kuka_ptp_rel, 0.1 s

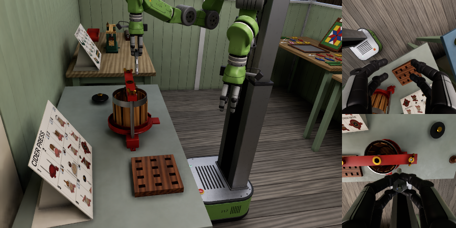R joints -26 19 68 27 115 153 -128, 545 31 398, -1 -1 -100, -1 -100 1, 0, tips 19 -6 145, 18 9 147, -18 10 145, -18 -7 147. L joints 62 -29 96 49 114 155 -70, 260 534 355, 0 0 -100, 54 84 0, 49, tips 19 33 147, 18 -32 147, -18 -33 147, -18 33 147. Torso joints 843. Base. Camera 648 1308 765, -20 -85 -48, -98 20 6

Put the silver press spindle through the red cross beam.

R: PTP_REL {A1 -1.24, A2 5.97, A3 -5.65, A4 -1.39, A5 2.43, A6 -2.97, A7 -1.56}
R: SET_index({index_x 1.0, index_y 0.0, index_z 0.0})
R: SET_middle({middle_x 1.0, middle_y 0.1, middle_z 0.0})
L: PTP_REL {A1 -0.01, A2 -0.20, A3 0.13, A4 0.12, A5 -0.03, A6 0.03, A7 -0.02}
L: GRIP(49.7)
